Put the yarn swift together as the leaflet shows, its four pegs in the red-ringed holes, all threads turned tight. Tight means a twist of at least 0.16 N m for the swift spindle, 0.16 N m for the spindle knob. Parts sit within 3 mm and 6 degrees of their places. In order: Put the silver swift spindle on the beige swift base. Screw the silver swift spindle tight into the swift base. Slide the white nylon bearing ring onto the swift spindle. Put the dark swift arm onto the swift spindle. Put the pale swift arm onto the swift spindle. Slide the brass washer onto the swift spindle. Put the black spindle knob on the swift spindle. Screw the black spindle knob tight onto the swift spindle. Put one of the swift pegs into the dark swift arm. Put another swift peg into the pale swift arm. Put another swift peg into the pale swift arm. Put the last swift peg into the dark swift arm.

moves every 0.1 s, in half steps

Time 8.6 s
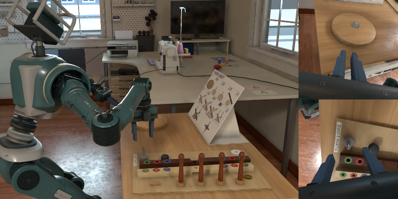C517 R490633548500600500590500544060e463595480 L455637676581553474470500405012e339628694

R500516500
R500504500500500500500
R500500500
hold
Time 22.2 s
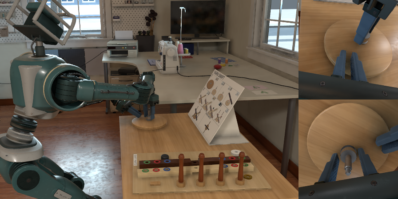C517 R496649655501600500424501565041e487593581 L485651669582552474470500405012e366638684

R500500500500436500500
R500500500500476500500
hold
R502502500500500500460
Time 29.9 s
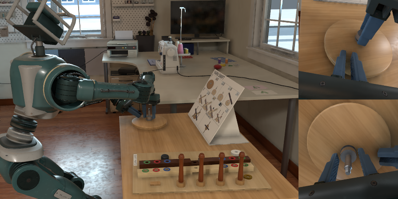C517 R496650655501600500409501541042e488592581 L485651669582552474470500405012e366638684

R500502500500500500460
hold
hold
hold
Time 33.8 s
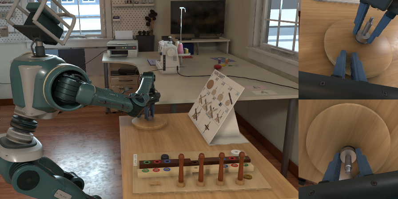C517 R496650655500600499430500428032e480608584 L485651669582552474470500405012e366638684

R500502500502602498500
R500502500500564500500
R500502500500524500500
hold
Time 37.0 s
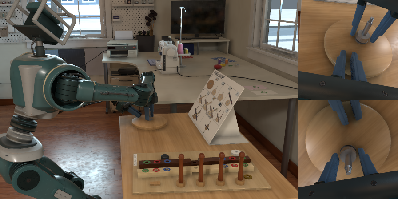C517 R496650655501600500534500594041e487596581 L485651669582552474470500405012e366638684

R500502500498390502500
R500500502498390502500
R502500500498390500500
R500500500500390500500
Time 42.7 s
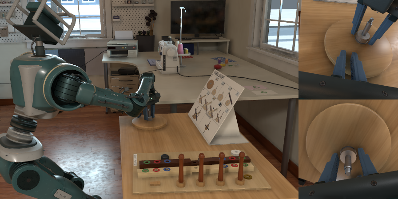C517 R496650655501600499438500421041e481607583 L485651669582552474470500405012e366638684

R502500500498394502500
R502500500498396500500
R500500500498394500500e506492497
R500500502500394502500
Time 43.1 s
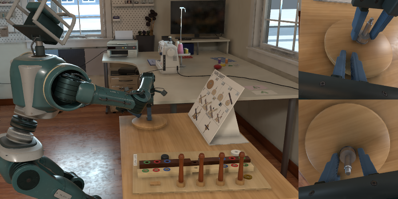C517 R496650655501600499512499401041e483604582 L485651669582552474470500405012e366638684

R500502502500394502500
R502500500498394502500
R500500500498394500500
R502500500500392500500
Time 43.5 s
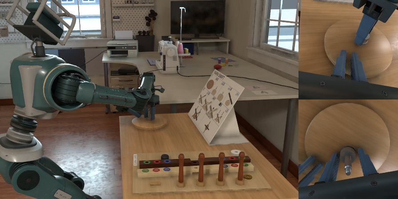C517 R496650655500600499579499439041e485601582 L485651669582552474470500405012e366638684

R502500500500394502500
R502500500498394502500
R500502500498394500500
R500500502498392500500
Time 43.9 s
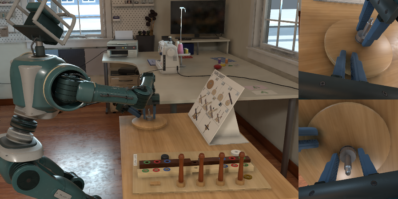C517 R496650655500600499600500503041e486598581 L485651669582552474470500405012e366638684

R500500502500394500500e502496500
R500502500498394502500
R500502500498394502500
R500500502498392500500
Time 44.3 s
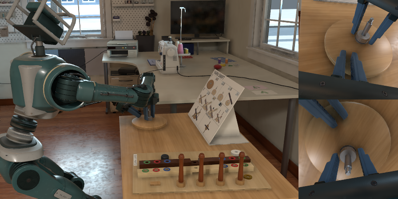C517 R496650655500600499568500573041e486597581 L485651669582552474470500405012e366638684

R500500500498394500500
R502500500498394502500
R502500500498392502500
R502500500500394500500
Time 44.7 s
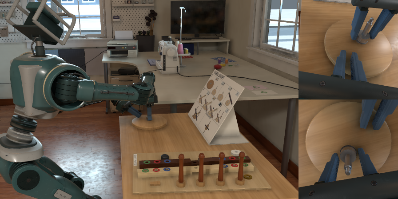C517 R496650655500600499497501600041e487594581 L485651669582552474470500405012e366638684

R500500500500394500500
R500502500498394500500
R500502500498400502500
R500500502498436502500e498500502
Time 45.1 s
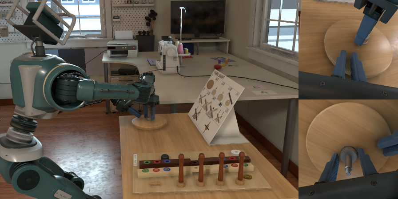C517 R496650655500600500421500562041e488593581 L485651669582552474470500405012e366638684

R502500500
R500502500500496500500
R502500500500500500460
hold
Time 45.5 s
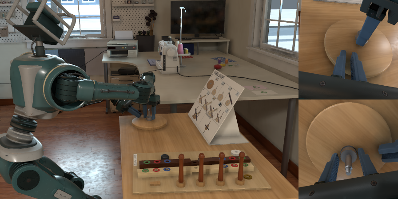C517 R496650655500600500415500553039e488593581 L485651669582552474470500405012e366638684

hold
hold
hold
hold
R502502500500544498500
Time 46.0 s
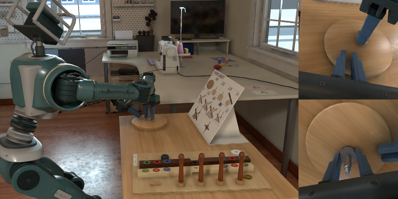C517 R496650655500600500415500553032e488593581 L485651669582552474470500405012e366638684

R502502500500588498500
R502502500502606498500
R502502500502606498500
R502504500502606500500
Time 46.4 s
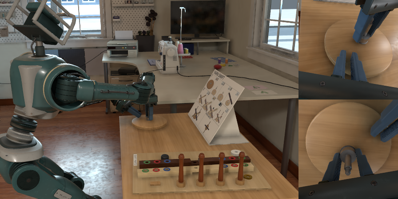C517 R496650655501600500470500595032e487594581 L485651669582552474470500405012e366638684

R502504500502606500500
R502504500502606500500e496516500
R502504500502606500500
R502504500502606500500
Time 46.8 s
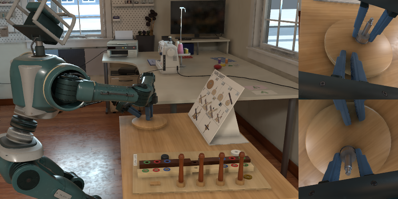C517 R496650655500600500546500589032e487596581 L485651669582552474470500405012e366638684

R502504500502606498500
R502506500502606498500
R502506500502606498500
R502506500500606498500
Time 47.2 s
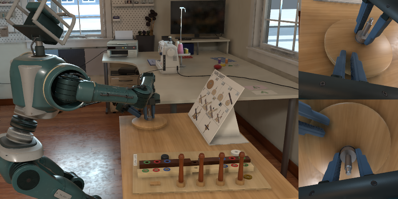C517 R496650655500600500595500530032e486598581 L485651669582552474470500405012e366638684

R502506500500606498500
R502506500502606498500e494520499
R502506500502606498500
R502508500502606498500
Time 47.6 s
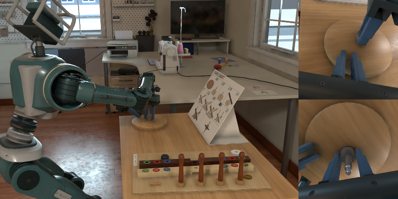C517 R496650655500600500589500454032e485601581 L485651669582552474470500405012e366638684

R502508500500606500500
R502508500500606500500
R502508500500604500500
R502508500500596498500
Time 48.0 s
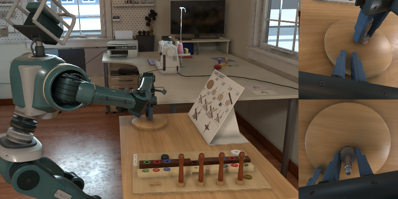C517 R496650655500600500531500405032e484603582 L484651669582552474470500405012e366638684

R502508500500588498500
R500506500500582500500e490516503
R500506500500582500500
R498506500500582500500
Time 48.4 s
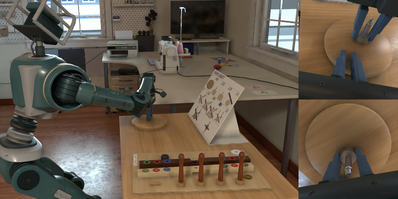C517 R497651655500600500470500405032e482606583 L485651669582552474470500405012e366638684

R498506500502584500500
R498504500500582500500
R498504500500582500500
R500504500500582500500
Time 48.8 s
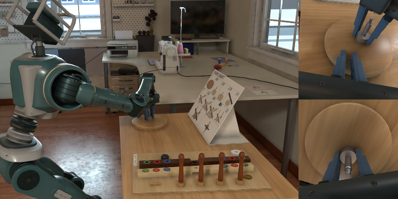C517 R496651655500600499421500438032e481608583 L485651669582552474470500405012e366638684

R500502500502578500500
R500502500500550500500
hold
R500502502
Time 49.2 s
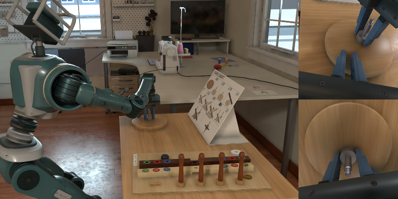C517 R496651655500600499404500470032e479610584 L485651669582552474470500405012e366638684

hold
R500502502500500500515
hold
hold
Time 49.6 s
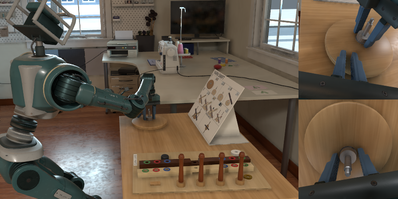C517 R496651655500600499404500470045e479610584 L485651669582552474470500405012e366638684

hold
R500496500e496506500 L498508500
R502478498 L494492501
R503462494500498500516 L486472503
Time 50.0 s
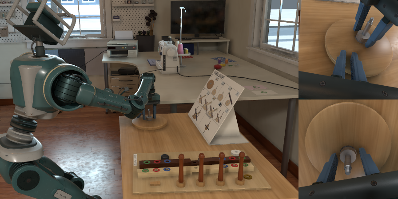C517 R496650655500600499404500471046e479610584 L484650669581553474470500405012e366638685

R517458470498490498500 L465458509
R531466443494480497500e534484457 L435460516
R545484420490472495500e548474433 L419468519
R552498409488468495500e555462415 L415474520
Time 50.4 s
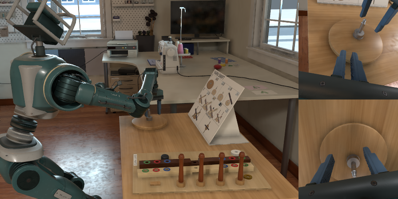C517 R502643644503600496409501458062e486606575 L472642672581553475470500405012e356634690

R556504403488466495500e550460411 L423480517
R556504403488466495500e538466412 L437482514
R554504405490466495500e527478415 L457486510
R556506403490466495500e519486416 L470492507
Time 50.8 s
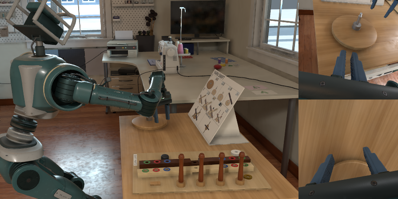C517 R514644623510599489423500436062e495599557 L458638675581553474470500405012e342629693

R556506405491466493500 L486496503
R558504404491466491500
R558504406491466491500 L500500500
R560504408491464491500
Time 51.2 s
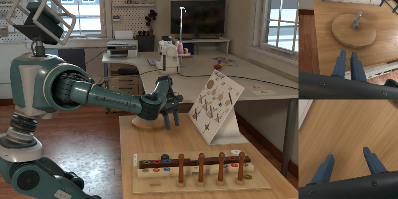C517 R526645603519597486441500419062e496596538 L457637675581553474470500405012e340628694

R564504412493464489500
R569504418493466489500
R571504423493466489500
R574504427495464488500
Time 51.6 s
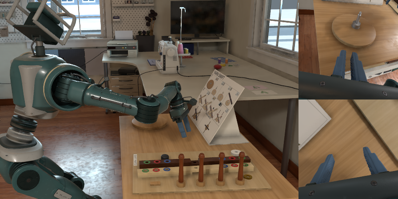C517 R540645585530595488464499407062e494594523 L457637675581553474470500405012e340628694

R578504431497464488500
R580504435497466488500
R583504442497466488500
R586504446499464488500
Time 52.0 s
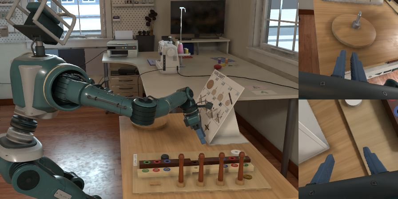C517 R558646571540591495490499401062e491592513 L457637675581553474470500405012e340628694

R588502452501464488500
R588502456501466488500
R581502465501472490500
R570502474501480492500
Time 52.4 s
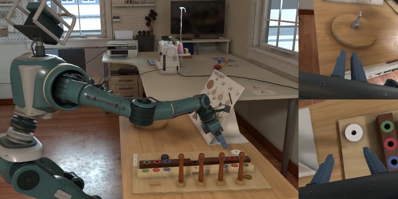C517 R574647562547588505512499401062e491592512 L457637675581553474470500405012e340628694

R551500483502490496500
R531500491500496498500
R516500497
hold
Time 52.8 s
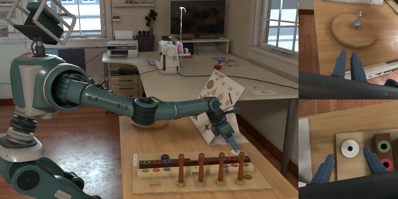C517 R584647559549587509519499402062e492593516 L457638675581553474470500405012e340628694

hold
R500500502
R502502500
R508512499
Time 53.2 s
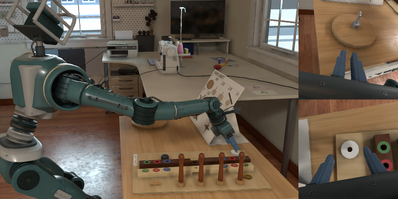C517 R585648559549587509519499402062e493593517 L457637675581553474470500405012e340628694

R516520499
R516524501
R512522501
R510518501
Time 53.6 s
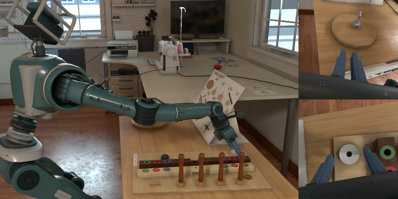C517 R588652559549587509519499402062e494595521 L457637675581553474470500405012e340628694

R508514501
R504508502
R502504500
hold
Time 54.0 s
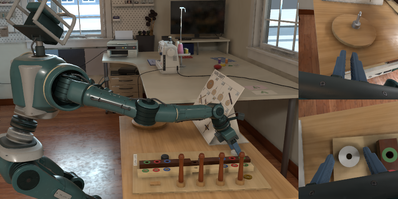C517 R589654559549587509519499402062e494595523 L457637675581553474470500405012e340628694

R500500500500500500460
R500500500500500500460
R500500500500500500460
R500500500500500500460
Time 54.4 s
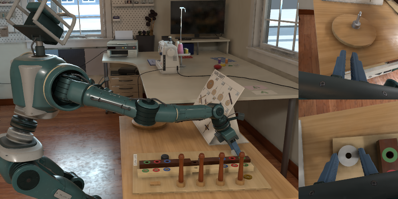C517 R589654559549587509519499402043e494595523 L457637675581553474470500405012e340628694

R500500500500500500460
R500500500500500500490
R500500500500500500490
R500500500500500500490
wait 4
R500478500
R494456505
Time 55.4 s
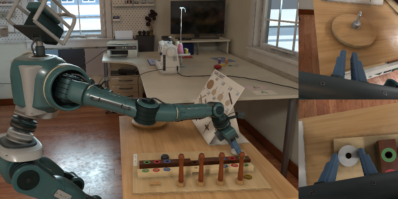C517 R588651559549587509519499402042e494595523 L457638675581553474470500405012e340628694

R469450517500496500500
R440460529500490500500
R421472539500486500500
R410484546500484502500
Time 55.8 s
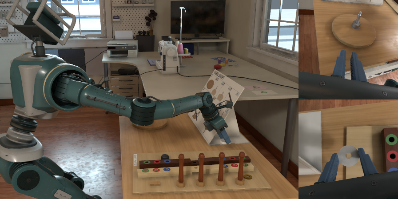C517 R575643566549586512526499404042e491591513 L457637675581553474470500405012e340628694

R408492550500484502500
R406492555500484500500
R409492560500484502500
R414490566500482502500
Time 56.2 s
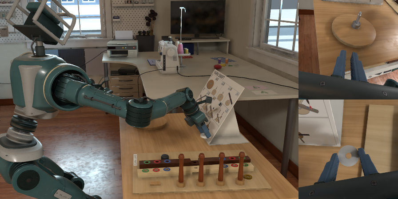C517 R556641578547587518538499407042e488590506 L457637675581553474470500405012e340628694

R418490572502482502500
R420490573500482500500
R423490577500480500500
R427490581500480500500e515504531
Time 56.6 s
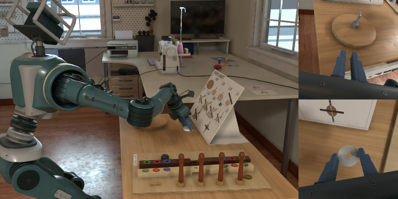C517 R541639591544587524549499413042e489592509 L457638675581553474470500405012e340628694

R429490581500482502500e518504539
R429490581500482500500e518506547
R429490581500482500500
R427490581500482500500
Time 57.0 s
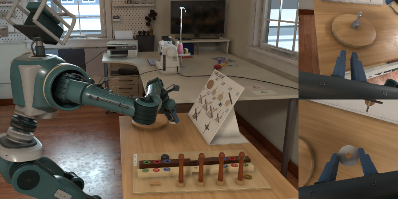C517 R525637609541587529560499420042e493593518 L457637675581553474470500405012e340628693

R427490579500480502500
R429490579500480500500
R427490581500482500500
R429490579500482500500
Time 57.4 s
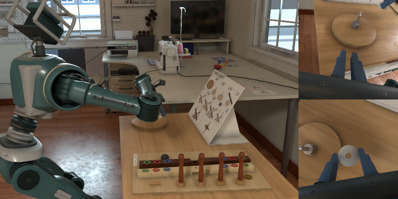C517 R508634628535587535572499430042e496595533 L457638675581553474470500405012e340628693

R429488579502482500500e507498574
R430490574502484500500
R440490566
R453492554
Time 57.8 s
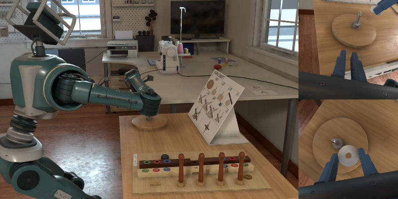C517 R494632643532586539578499437042e497596548 L457637675581553474470500405012e340628694

R465494539500498500500
R476498524
R487498511
R496500504
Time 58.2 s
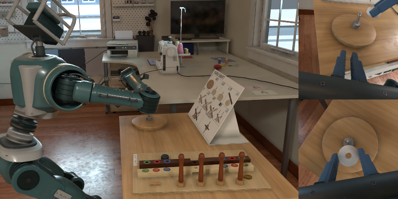C517 R490631648532587539578499438042e496596556 L457637675581553474470500405012e340628694

hold
hold
R511502513
R522506526
R525508532
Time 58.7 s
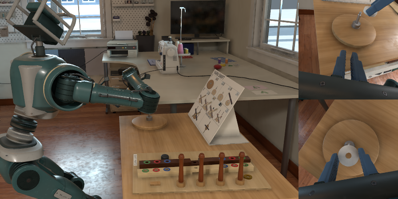C517 R492632650531587539578500438042e495596558 L457638675581553474470500405012e340628694

R525510530
R516512521
R509516511
R502518504
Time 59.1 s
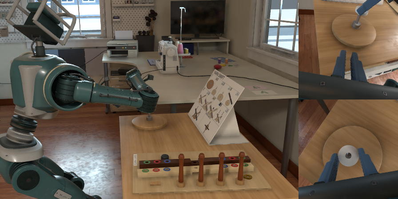C517 R496635655532587539578499438042e494597561 L457638675581553474470500405012e340628694

R502520500
R500522500
R500522500
R498528500
